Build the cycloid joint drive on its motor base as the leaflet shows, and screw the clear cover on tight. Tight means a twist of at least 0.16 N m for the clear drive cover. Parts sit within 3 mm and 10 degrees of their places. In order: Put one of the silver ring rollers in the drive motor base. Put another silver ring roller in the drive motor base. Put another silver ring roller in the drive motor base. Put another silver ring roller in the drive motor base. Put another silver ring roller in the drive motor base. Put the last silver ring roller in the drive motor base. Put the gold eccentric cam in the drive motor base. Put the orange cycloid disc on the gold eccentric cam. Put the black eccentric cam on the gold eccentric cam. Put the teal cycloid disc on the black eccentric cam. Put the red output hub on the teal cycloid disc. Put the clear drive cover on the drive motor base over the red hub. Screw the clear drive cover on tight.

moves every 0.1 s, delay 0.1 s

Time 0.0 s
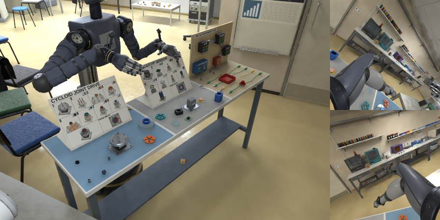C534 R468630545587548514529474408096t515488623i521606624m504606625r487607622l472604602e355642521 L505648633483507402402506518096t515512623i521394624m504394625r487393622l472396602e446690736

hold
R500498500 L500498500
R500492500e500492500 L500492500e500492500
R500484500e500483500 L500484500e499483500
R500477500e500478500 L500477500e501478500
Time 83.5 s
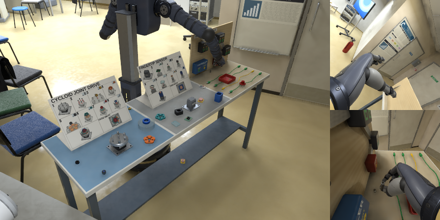C534 R607713750472581551587500549001t515535624i516559625m507544570r490541562l479540556e571624660 L482623839597507475475506403096t515512623i521394624m504394625r487393622l472396602e374665787

R500471500
R500484500
hold
R500499500
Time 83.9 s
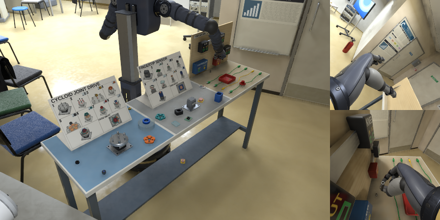C534 R607701750472581551587500549001t515535624i516559625m507544570r490541562l479540556e573612657 L481623839597507475475506403096t515512623i521394624m504394625r487393622l472396602e374665787

hold
hold
B497500495
B492500487
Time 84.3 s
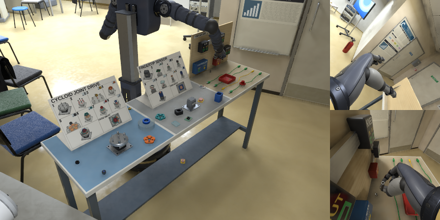C534 R607701749471581551587500549001t515535624i516559625m507544570r490541562l479540556e572612656 L482623839597507475475506403096t515512623i521394624m504394625r487393622l472396602e374665787

B487500477
R499499497 B481501468
B476501459
R499500497 L499499497 B471501453
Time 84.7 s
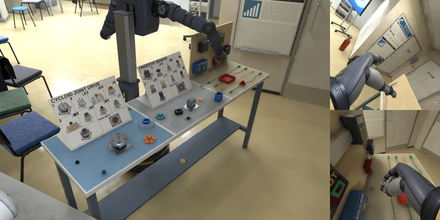C534 R606701735475581553590500543001t515535624i516559625m507544570r490541562l479540556e565612645 L487623832595507469469505405096t515512623i521394624m504394625r487393622l472396602e375665787

B467501446
R499499499 B463502439
L499499499 B460502432
B458503428
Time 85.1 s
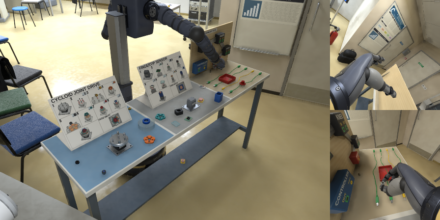C534 R597701697484581556596500527001t515535624i516559625m507544570r490541562l479540556e542612616 L495623813588507454453505412096t515512623i521394624m504394625r487393622l472396602e378665788

R498499499500501500500t501503499 B456503424
L499500500 B454503423
R499499501 L499500501 B452503422
B452504420
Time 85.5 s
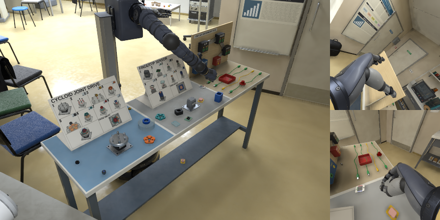C534 R574701649497581559600500504001t515535624i516559625m507544570r490541562l479540556e502612582 L503623785575507435434506425096t515512623i521394624m504394625r487393622l472396602e383665787

B454504420
B455504425
B456503429
B459503433
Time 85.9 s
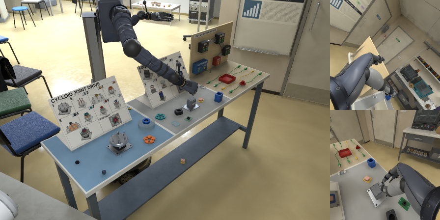C534 R539701605512581558598500479001t516535624i516559625m507544570r490541562l479540556e453612558 L503623754557507418418506443096t515512623i521394624m504394625r487393622l472396602e388665786

B463503437
B466502443
B470502451
B474502457
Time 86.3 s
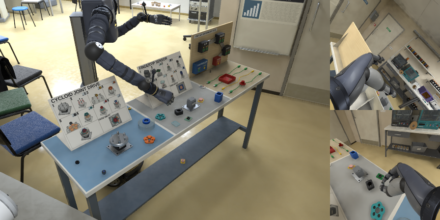C534 R503701577523581554592500460001t516535624i516559625m507544570r490541562l479540556e409612548 L497623730540507409408506461096t515512623i521394624m504394625r487393622l472396602e391665784

R502501502 L501501502 B479501466
B485501476
R502500501 B490501483
R503500501500499500500 L503501502
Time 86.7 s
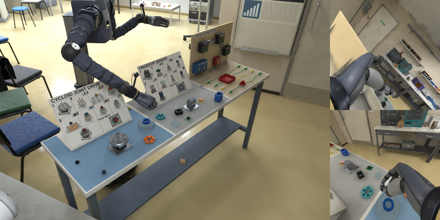C534 R481701565529581551587500451001t516535624i516559625m507544570r490541562l479540556e385613546 L491623718530507405405506471096t515512623i521394624m504394625r487393622l472396602e391665783

hold
hold
hold
R499500500
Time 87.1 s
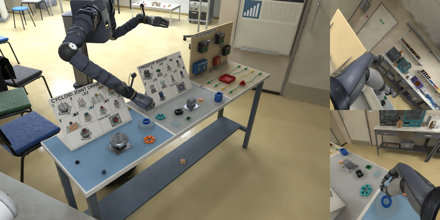C534 R480701564529581551587500450001t516535624i516559625m507544570r490541562l479540556e383613546 L492623718529507404404505472096t515512623i521394624m504394625r487393622l472396602e391665783

hold
hold
hold
hold
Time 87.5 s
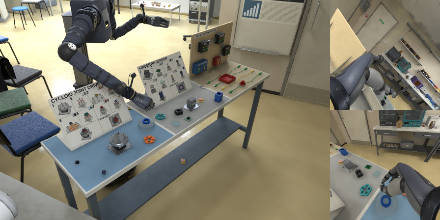C534 R479701563530581551587500450001t516535624i516559625m507544570r490541562l479540556e382613546 L491623717528507404404506472096t515512623i521394624m504394625r487393622l472396602e392665783

R491501493 B500500500
R480501485500501500500
R473502480
R471502477
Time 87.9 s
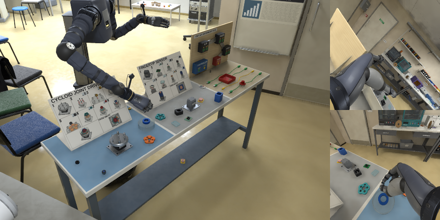C534 R475701560530581551586500449001t516535624i516559625m507544570r490541562l479540556e379612546 L492623717528507404404505472096t515512623i521394624m504394625r487393622l472396602e392665783

R467503472
R461504465
R455505459
R451505457
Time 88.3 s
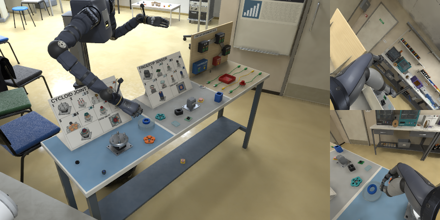C534 R460702547530581551586500449001t516535624i516559625m507544570r490541562l479540556e369610547 L492623717528507404404506472096t515512623i521394624m504394625r487393622l472396602e392665783

R451504457e478507508
R454505460e481512509
R460508465
R468512471
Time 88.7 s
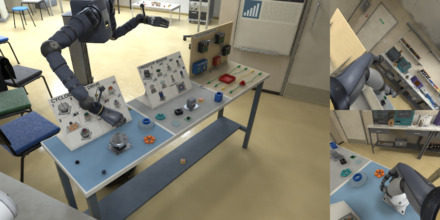C534 R439704528530581551586500449001t516535624i516559625m507544570r490541562l479540556e360612551 L491623717528507404404506472096t515512623i521394624m504394625r487393622l472396602e392665783

R477515479
R486517488
R494515494
R498508498
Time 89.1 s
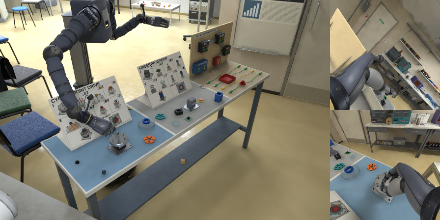C534 R428711519530580551586500449001t516535624i516559625m507544570r490541562l479540556e361620552 L492623717528507404404506472096t515512623i521394624m504394625r487393622l472396602e392665783

hold
R500500501
hold
hold
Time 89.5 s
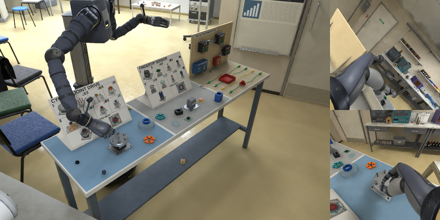C534 R428713518530581551586500449001t516535624i516559625m507544570r490541562l479540556e361622553 L491623717528507404404506472096t515512623i521394624m504394625r487393622l472396602e392665783

hold
R500501499499500500500
R499503499498500499500
R498504499
R498504499
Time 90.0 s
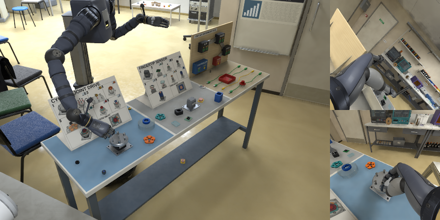C534 R428714518531581550586499449001t516535624i516559625m507544570r490541562l479540556e361623553 L492623717528507404404506472096t515512623i521394624m504394625r487393622l472396602e392665783

R499505499
R500505499
R500505500
R500505500
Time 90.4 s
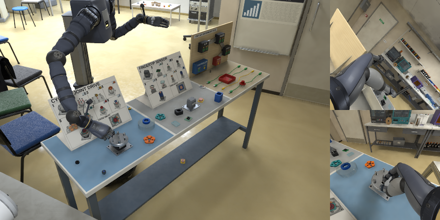C534 R427716518531581550586499449001t516535624i516559625m507544570r490541562l479540556e362626554 L492623717528507404404506472096t515512623i521394624m504394625r487393622l472396602e392665783

R500505500
R500505500
R500505500
R500505500
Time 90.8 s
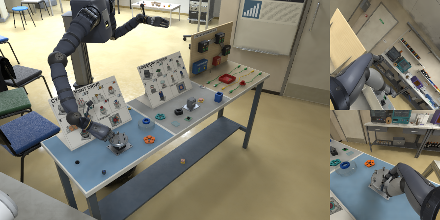C534 R427718518531581550586498449001t516535624i516559625m507544570r490541562l479540556e363628555 L491623717528507404404506472096t515512623i521394624m504394625r487393622l472396602e392665783

R500505500
R500504500
R500503500
hold
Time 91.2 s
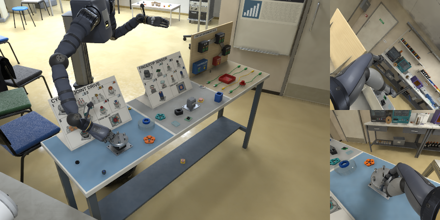C534 R427720518531581550586498449001t516535624i516559625m507544570r490541562l479540556e364630555 L491623717528507404404506472096t515512623i521394624m504394625r487393622l472396602e392665783

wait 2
Rt500501500i500499500
Rt500499500i500501500
R500500500500500499500t500498500i500502500
Rt500497500i500503500
Rt500496500i499504500
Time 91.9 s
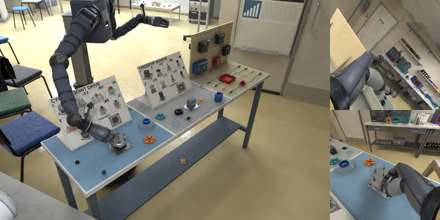C534 R427720518531581550586498449003t516534624i516560625m507544570r490541562l479540556e364630555 L491623717528507404404506472096t515512623i521394624m504394625r487393622l472396602e392665783

Rm500500501r500500501l500500501
Rt499497500i499503500m500500502r500500502l500500502
Ri500502500
R500495500m500500502r500500502
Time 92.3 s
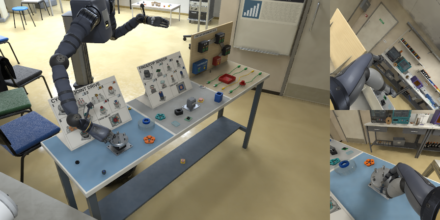C534 R427720518531581550586498449009t516530624i515564625m507544571r490541563l479540557e364631556 L491623717528507404404506472096t515512623i521394624m504394625r487393622l472396602e392665783

R500488500t500497500i500503500m500500502l500499501
R500482500t500495500i500505500r500499502
R500479501m500500502
R500484501l501500501
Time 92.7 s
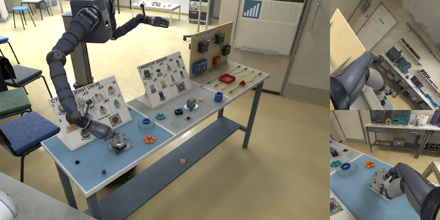C534 R427714517531581549586498449015t515526624i515567625m507544573r491540565l478539559e362626554 L492623717528507404404506472096t515512623i521394624m504394625r487393622l472396602e392665783

hold
R500499500
hold
hold
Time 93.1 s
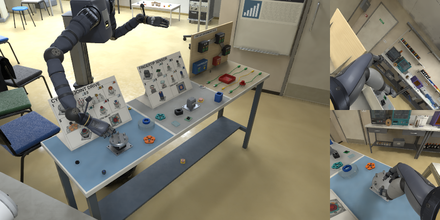C534 R427712518531581549586498449017t515525624i515569625m507544574r491540566l479539560e360621553 L492623717528507404404506472096t515512623i521394624m504394625r487393622l472396602e392665783

B502500504
B506500511
B512500520
R503500500 L503501501 B518500529
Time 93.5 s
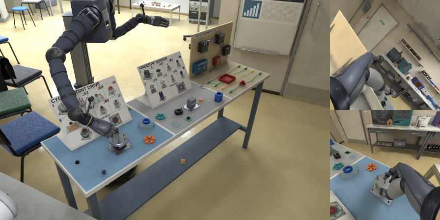C534 R435712519530581551588497452017t515525624i515569625m507544574r491540566l479539560e367621552 L492623721532507405405506469096t515512623i521394624m504394625r487393622l472396602e391665784

B523501538
R504500501 B527501546
L501501502 B531501552
B535502559
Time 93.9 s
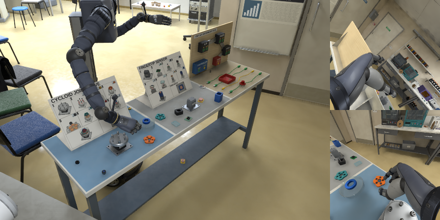C534 R470712529523581554593498465017t515525624i515569625m507544574r491540566l479539560e398621553 L498623737544507411410506456096t515512623i521394624m504394625r487393622l472396602e389665785

B539502566
B541503570
R502500502 B543503574
B545503577
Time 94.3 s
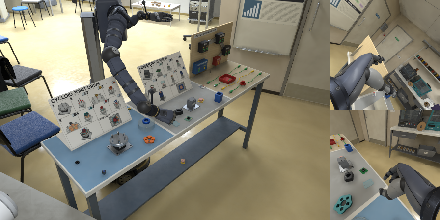C534 R513712550512581558599498483017t515525624i515569625m507544574r491540566l479539560e431621558 L502623760560507421420506440096t515512623i521394624m504394625r487393622l472396602e386665786

B547503577
B547504579
L499500502 B546504580
R500499501 B545504577
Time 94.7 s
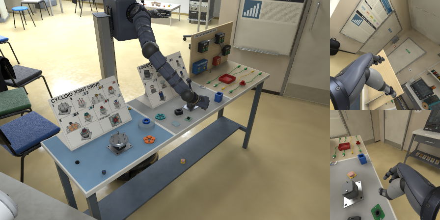C534 R562712590497581559600498507017t515525624i515569625m507544574r491540566l479539560e481621577 L500623790578507438437506422096t515512623i521394624m504394625r487393622l472396602e381665787

B544503572
B541503569
B538503566
B535503560
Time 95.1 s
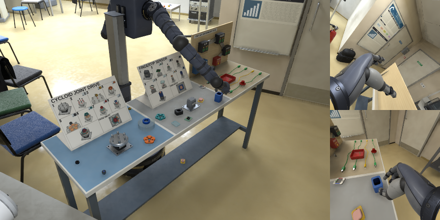C534 R598712635484581556595498530017t515525624i515569625m507544574r491540566l479539560e522621605 L492623817590507457456505410096t515512623i521394624m504394625r487393622l472396602e376665787

R498499499 B532502552
L499500499 B527502544
B522501537
R499500498 L499499498 B518501529
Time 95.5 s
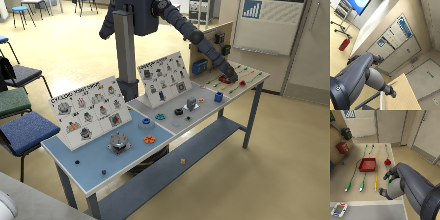C534 R616712672475581553590498544017t515525624i515569625m507544574r491540566l479539560e547621632 L483624834596507471471505404096t515512623i521394624m504394625r487393622l472396602e373665786

B513501521
R499499498 L500499498 B507501513
R499499497
hold
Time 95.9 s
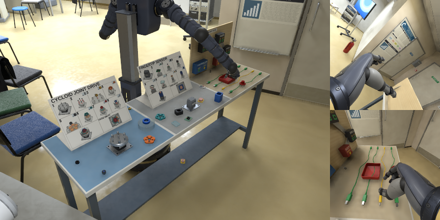C534 R621712684473581552587498549017t515525624i515569625m507544574r491540566l479539560e556621643 L481623840597507476476505403096t515512623i521394624m504394625r487393622l472396602e373665786

hold
R500500500
hold
hold
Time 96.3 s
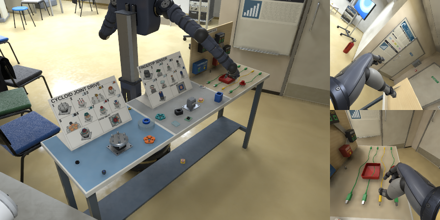C534 R620712683473581552587498549017t515525624i515569625m507544574r491540566l479539560e556621643 L480623839597507476476506403096t515512623i521394624m504394625r487393622l472396602e373665786

hold
hold
hold
hold
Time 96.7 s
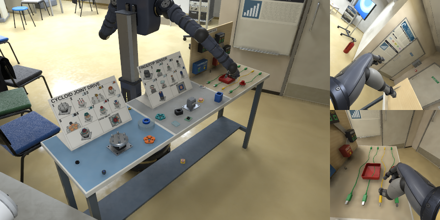C534 R620712684473581552587498549017t515525624i515569625m507544574r491540566l479539560e556621643 L480623839597507477476506403096t515512623i521394624m504394625r487393622l472396602e373665786

R498501509500499500500 B500500500
R497502519500498500500
R495503530500497500500
R494504538500496500500
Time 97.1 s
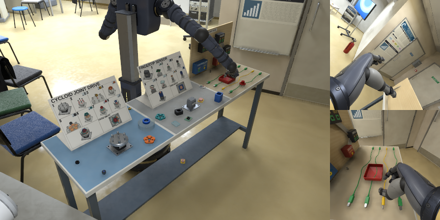C534 R619712691471581551586498551017t515525624i515569625m507544574r491540566l479539560e557621644 L480623839597507477476506403096t515512623i521394624m504394625r487393622l472396602e373665786

R492505547499494500500
R491505554499492501500
R491506558500491501500
R491506558500490500500
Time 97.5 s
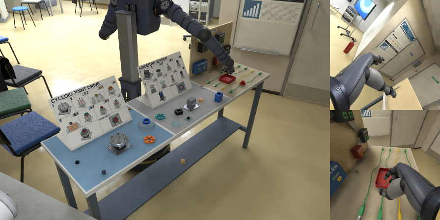C534 R615715711466581548580499560017t515525624i515569625m507544574r491540566l479539560e561622648 L480623839597507477476506403096t515512623i521394624m504394625r487393622l472396602e373665786

R491506557499490500500
R491507556499491500500
R492507552500492500500
R492508546500493500500
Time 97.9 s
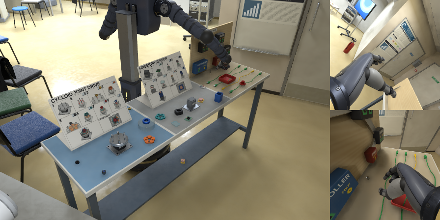C534 R610719738458581541570500572017t515525624i515569625m507544574r491540566l479539560e568630662 L480623839597507477476506403096t515512623i521394624m504394625r487393622l472396602e373665786

R492510537500495500500
R492512529500497500500
R493514519
R495513511
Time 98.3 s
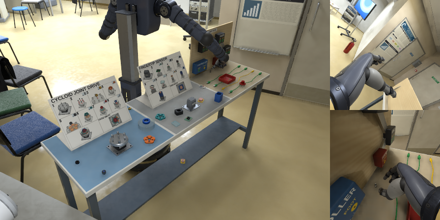C534 R607723751455581539565500576017t515525624i515569625m507544574r491540566l479539560e569636670 L480623839597507477476506403096t515512623i521394624m504394625r487393622l472396602e373665786

R497508505
hold
hold
hold
R496507503500499500500
